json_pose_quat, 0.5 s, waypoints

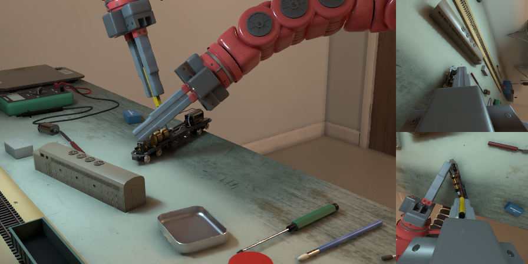R 594 -248 945, -14 28 -95, 2 -96 -28, 10. L 654 -185 899, 79 -22 -57, 43 -45 78, 0. Camera 991 447 1140, -54 -78 -32, -82 58 -3
{"right": {"position": [0.594, -0.248, 0.945], "rotation": [0.142, -0.987, -0.022, 0.067], "gripper": 0.010}, "left": {"position": [0.654, -0.185, 0.899], "rotation": [0.321, 0.782, 0.415, 0.335], "gripper": 0.000}}

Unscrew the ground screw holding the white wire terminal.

{"right": {"position": [0.596, -0.256, 0.944], "rotation": [0.141, -0.987, -0.021, 0.067], "gripper": 0.001}, "left": {"position": [0.654, -0.185, 0.898], "rotation": [0.320, 0.783, 0.416, 0.334]}}
